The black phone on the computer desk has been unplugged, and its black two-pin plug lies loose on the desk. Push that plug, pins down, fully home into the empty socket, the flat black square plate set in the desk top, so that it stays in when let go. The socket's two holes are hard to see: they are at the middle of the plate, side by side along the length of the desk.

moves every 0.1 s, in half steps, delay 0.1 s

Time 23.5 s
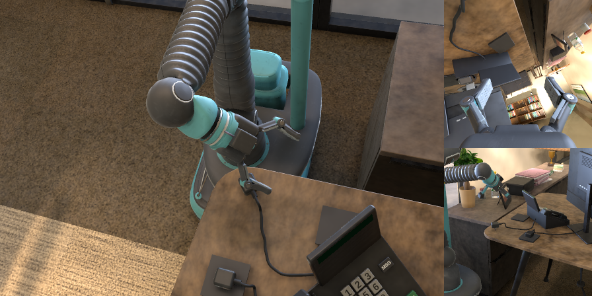C563 R497681328573565479553467578096e472672431

hold
R497500509489494505500
R488504514472482511500
R477506520454470521500
R471512522442460529500
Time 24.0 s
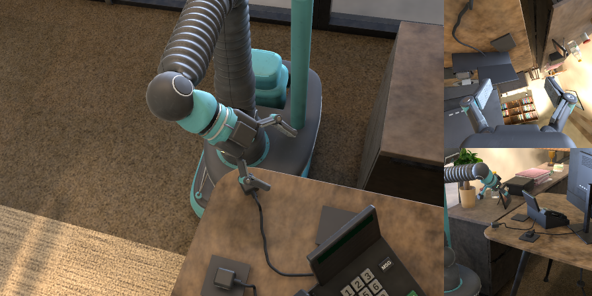C563 R496681330571566476547480586096e473672433

R469512528435454535500
R467516529434452537500
R467518529435450539500
R469520528438448542500
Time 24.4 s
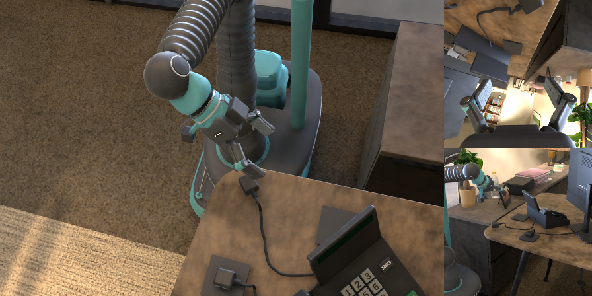C563 R489684336563570467515531594096e477675442

R468522527441448546500
R468524527441448548500
R470528526444448549500
R472528525446448550500
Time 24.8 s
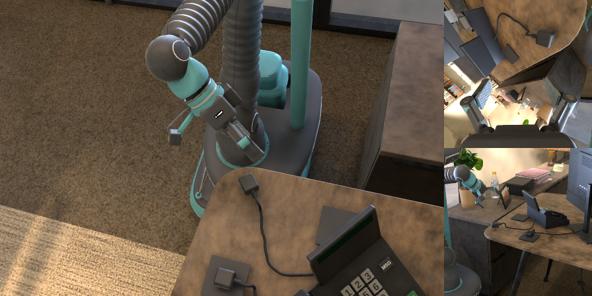C563 R483689342553573457466565568096e483679450

R473530521450446553500
R475532520452446555500
R476536518455446556500
R478538515455446558500
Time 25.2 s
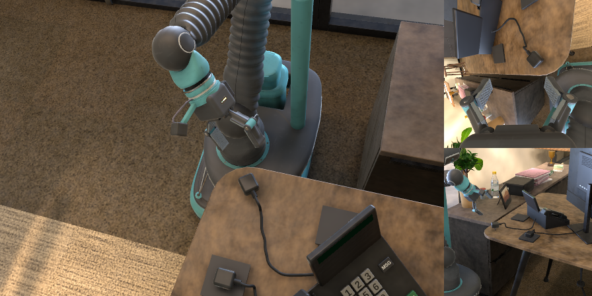C563 R477696346543575449423560523096e490684457

R482542510458446561500
R487544504461446562500
R491540499467452556500
R496532495474462546500
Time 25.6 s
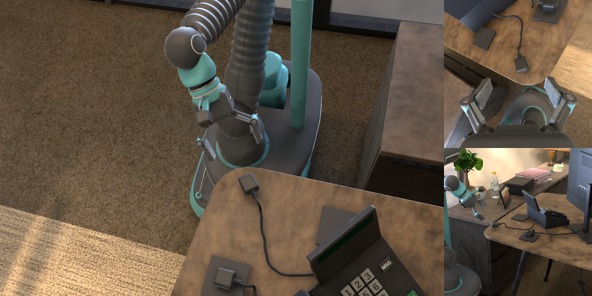C563 R474705348531575442405520475096e494689465

R501520496484476530500
R499508498494490514500
hold
R500500500500500500500
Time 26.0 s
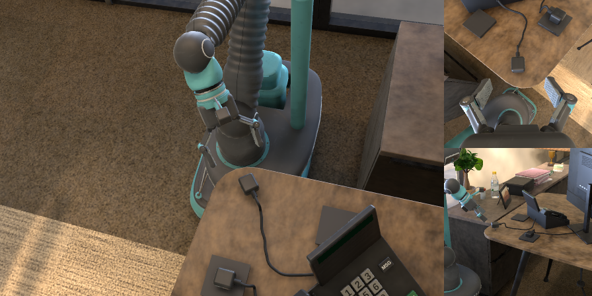C563 R474708347526575439408500460096e490692470

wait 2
R501502497500500500486
R507512483
R515524466499500498472
R520536456
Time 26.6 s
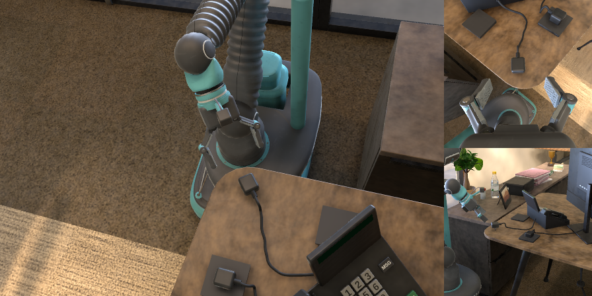C563 R474709346526575439408500460093e487691470

R522540456499502498474
R517536461
R513526473
R507514487
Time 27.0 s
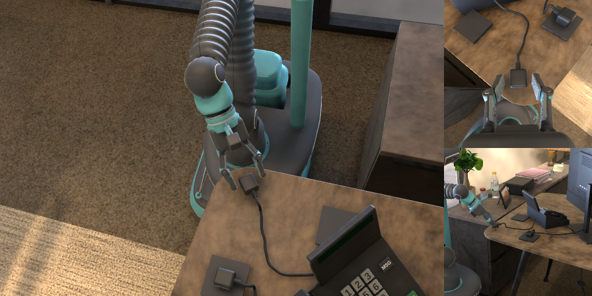C563 R478717337527574439408501461054e476687467

hold
R500500500
R500500500500500500460
R500500500500500500460
R500500500500500500460
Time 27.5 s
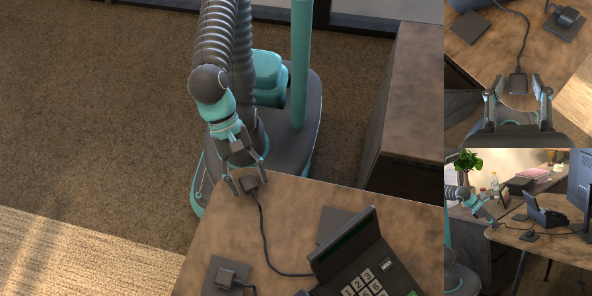C563 R479719335527574439408501461054e474686466

hold
R500500500500500500460
R500500500500500500464
hold
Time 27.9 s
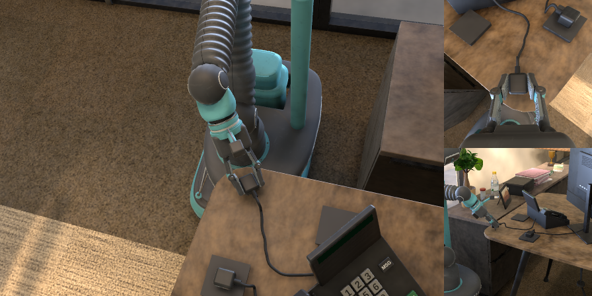C563 R479719335527574439408501461035e474686466

hold
hold
hold
R508484493500498500500
R521470485500494500500
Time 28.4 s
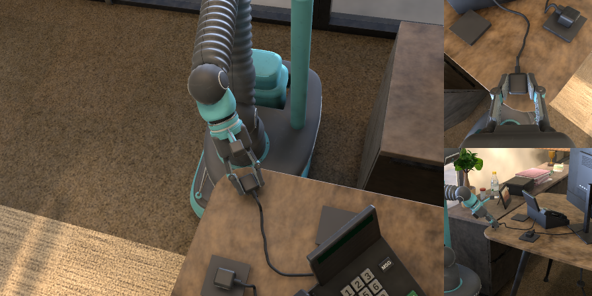C563 R479718335527574439408501461035e474686466

R544466474500478500500
R564468463498462501500
R578476455498452501500
R584484453499450498500
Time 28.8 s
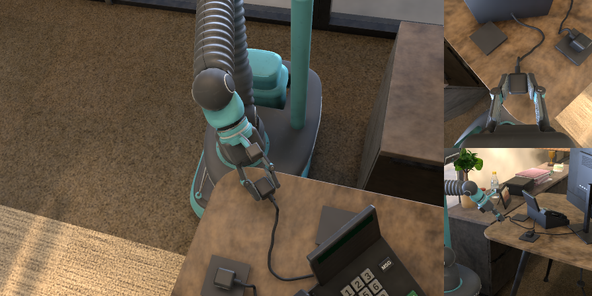C563 R489712329537575444417500445035e468682459

R588492452499448496500
R588496452499448496500
R586502452499448498500
R583508456499448498500
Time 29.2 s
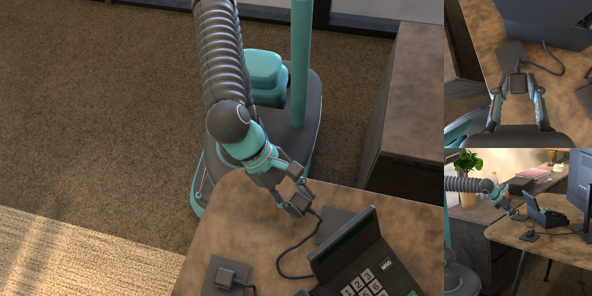C563 R507710319554575462442500418035e464674440

R574512462499454496500
R564516470499462496500
R546516479497478499500
R531514486499490498500
